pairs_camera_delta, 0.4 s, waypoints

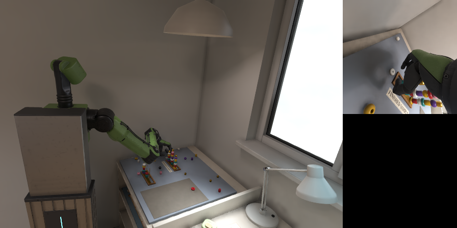R -34 314 1553, 21 98 0, 80 -17 58, 20, tips 17 22 106, 17 72 108, 6 43 74, -10 40 66. Base. Camera 1624, 7 -94 -33

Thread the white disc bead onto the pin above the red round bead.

position x=+6 y=+29 z=+21 rotation rx=+0.9 ry=-8.5 rz=-3.3 grip=+1 thumb thumb_x=+0 thumb_y=+0 thumb_z=+0 index index_x=+0 index_y=+0 index_z=+0 middle middle_x=+0 middle_y=+1 middle_z=+0 ring ring_x=+0 ring_y=+0 ring_z=-1 | base forward=+0 left=+0 turn_left=+0.0
